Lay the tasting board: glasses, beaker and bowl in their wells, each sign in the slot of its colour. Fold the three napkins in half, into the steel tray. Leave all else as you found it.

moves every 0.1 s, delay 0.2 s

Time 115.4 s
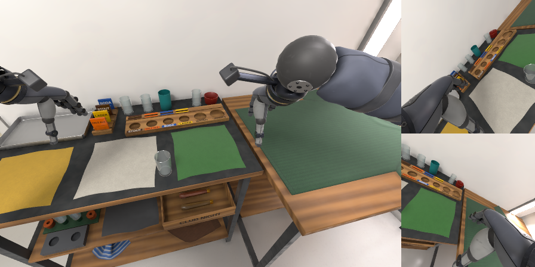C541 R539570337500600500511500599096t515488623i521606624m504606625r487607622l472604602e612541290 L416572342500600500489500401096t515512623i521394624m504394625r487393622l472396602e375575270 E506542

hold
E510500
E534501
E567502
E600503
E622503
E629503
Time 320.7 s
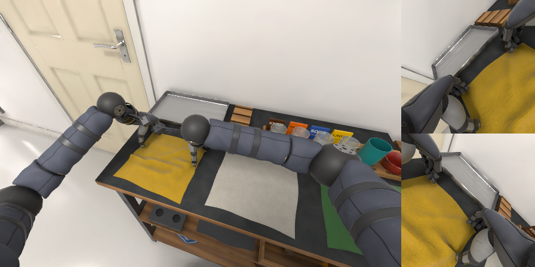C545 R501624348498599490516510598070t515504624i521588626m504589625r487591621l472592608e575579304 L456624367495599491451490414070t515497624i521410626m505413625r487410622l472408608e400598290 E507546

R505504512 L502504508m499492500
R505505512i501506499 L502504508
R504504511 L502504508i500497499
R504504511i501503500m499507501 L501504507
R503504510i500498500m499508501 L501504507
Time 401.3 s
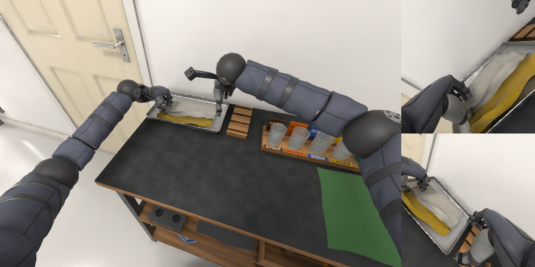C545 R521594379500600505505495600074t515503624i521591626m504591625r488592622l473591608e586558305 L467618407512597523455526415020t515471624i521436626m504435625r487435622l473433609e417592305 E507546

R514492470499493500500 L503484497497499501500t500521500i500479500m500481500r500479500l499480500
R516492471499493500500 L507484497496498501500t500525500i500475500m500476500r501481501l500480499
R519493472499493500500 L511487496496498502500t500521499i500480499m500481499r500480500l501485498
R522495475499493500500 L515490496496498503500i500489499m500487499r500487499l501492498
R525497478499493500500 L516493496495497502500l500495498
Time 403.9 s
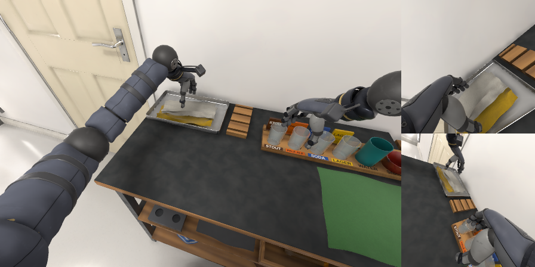C545 R571587336499600503465497594074t515503624i521591626m504592625r488592622l473590609e637555257 L491601400500600500464500407084t515503624i521404625m504403625r487403621l472404607e436579318 E507546

R504500498500501500500 L496499499 B500500492
R504500498 L494499499500499500500 B500500491
R503499498500501500500 L491500499 B500500489
R502499498 L488500499500498500500 B500500488
R502500498500501500500 L486500499500498500500 B500500487
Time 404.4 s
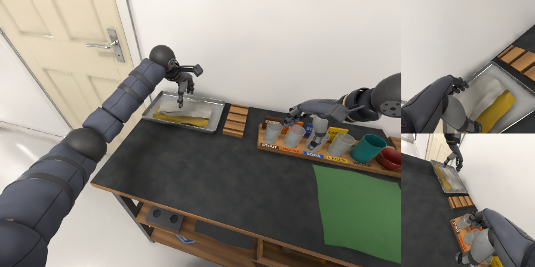C545 R573587335499600503466497594074t515503624i521591626m504592625r488592622l473590609e637555256 L489601400500600500466500406084t515503624i521404625m504403625r487403621l472404607e434580317 E507546

R502500498 L485500499500497500500 B500500485
R503500498 L484500498500497500500e487499496 B500500484
R503500498 L482500497500497500500 B500500483
R502500498500501500500 L480500497500497500500 B500500482
R502500499 L478501497499497500500 B500500480
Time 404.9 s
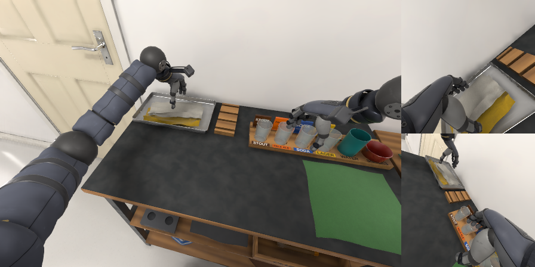C545 R574587334499600503467497594074t515503624i521591626m504592625r488592622l473590609e638555253 L482601399500600500470500405084t515503624i521404625m504403625r487403621l472404607e429581316 E507546

R502499499 L477500497500497500500 B500500479
R502499499 L476500496500496500500 B500500479
R502500499 L474499495500496500500 B500500478
R501500499500501500500 L473499494500496500500 B500500477
R501500499 L473501494500495500500 B500500477
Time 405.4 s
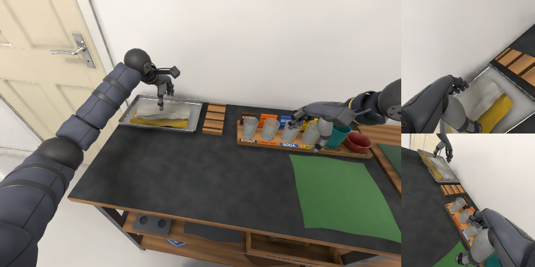C545 R575587333499600503468497595074t515503624i521591626m504592625r488592622l473590609e638555253 L468602397500600500476500403084t515503624i521404625m504403625r487403621l472404607e420582312 E507546

R501500499 L472500494500495500500 B500500477
L471500493499495500500 B500500476
R501500499 L471500492499496500500 B500500475
L471499491500496500500 B500500475
L471500490500495500500 B500500475
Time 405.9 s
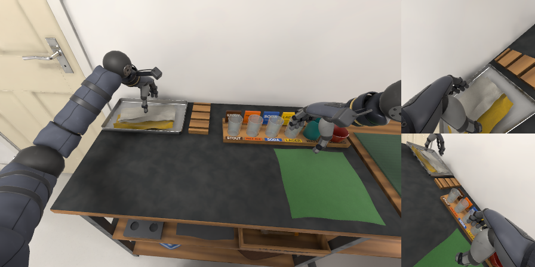C545 R576587333499600503468497595074t515503624i521591626m504592625r488592622l473590609e638555253 L453602394500600500485500401084t515503624i521404625m504403625r487403621l472404607e410584306 E507546

L470500490500495500500 B500500476
L470500490500495500500 B500500476
L470500489500495500500 B500500476
L471500488500495500500 B500500476
R499499500 L472500488500495500500 B500500477
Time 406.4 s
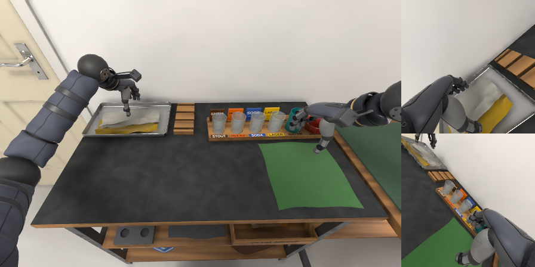C545 R576588333499600503468497595074t515503624i521591626m504592625r488592622l473590609e639555252 L437602388500600500494500400084t515503624i521404625m504403625r487403621l472404607e400584299 E507546

L473500488499495500500e481495484 B500500478
R498500501 L473500488499496500500 B500500479
L474499488500496500500 B500500479
R499500501 L475500488500496500500 B500500480
R499500501500499500500 L477500488500496500500 B500500481
